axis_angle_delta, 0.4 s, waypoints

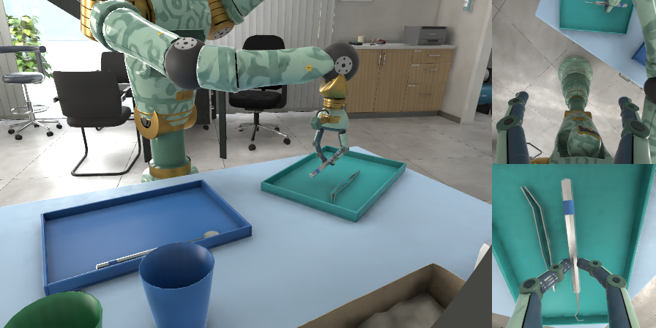R 510 -54 948, 0 0 -100, -100 1 0, 4, tips 0 -7 96, 0 7 96. L 336 39 1241, 0 0 -100, 0 -100 0, 83, tips 0 50 96, 0 -49 97. Camera 755 -636 1185, -55 74 -37, 80 60 1

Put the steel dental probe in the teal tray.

right position: 0.1 -0.3 -0.8; gripper: 0.0; thumb: 0.0 0.9 -0.4; index: 0.0 -1.2 -0.6
left position: 0.0 0.0 0.0; rotation: 0.48 -0.83 0.27 0.1
